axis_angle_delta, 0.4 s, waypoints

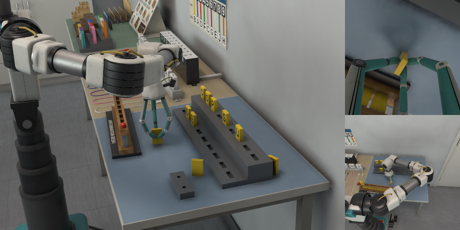R 429 -169 43, 0 0 -100, -14 -99 0, 10, tips 0 -13 199, 8 7 198, -8 7 198. Base. Camera 140 -1666 813, 21 89 -42, 97 -25 -6

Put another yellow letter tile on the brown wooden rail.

position: -1.8 4.3 4.7; rotation: 0.02 -0.01 1.00 17.3; gripper: 0.0; thumb: 0.0 1.2 -0.4; index: -1.0 -0.9 -0.4; middle: 0.9 -0.8 -0.5
base: 0.0 0.0 0.0
